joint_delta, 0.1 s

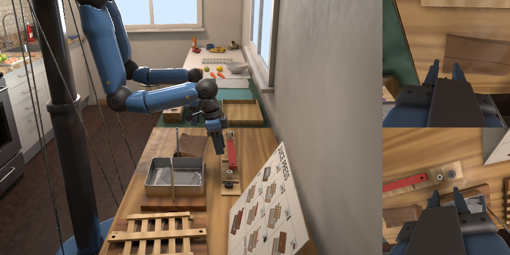R joints 21 3 102 2 -94 -4, 473 -360 157, 21 -4 -98, -29 -96 -3, 35. L joints -17 6 86 3 -92 -5, 451 92 78, -1 -4 -100, -38 -93 5, 35. Torso joints 842. Base. Camera 232 -1426 709, 12 91 -40, 99 -14 -3

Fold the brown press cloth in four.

R505501498498501474500 L502500498504500513500 B500500500
